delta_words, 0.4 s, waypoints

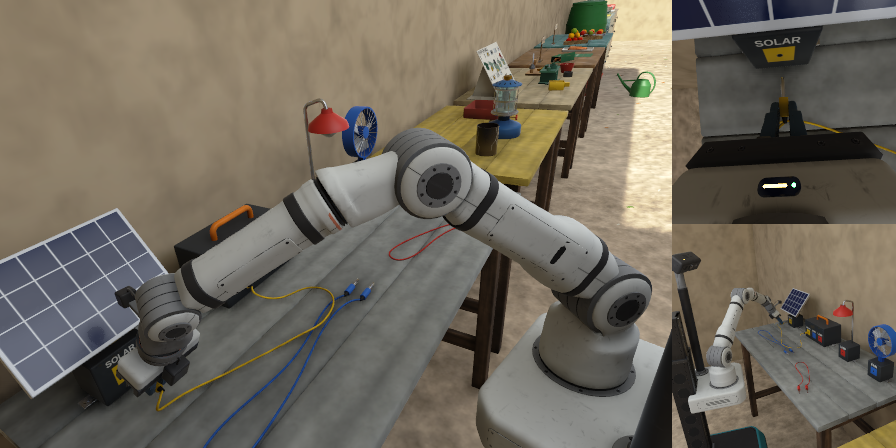R -342 527 505, -43 86 27, 53 0 85, 13. Base. Camera 581, -4 46 89, 100 8 0

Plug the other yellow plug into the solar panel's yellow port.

R left 10 up 1 away 6 tipnear 1 close 12 B500500500
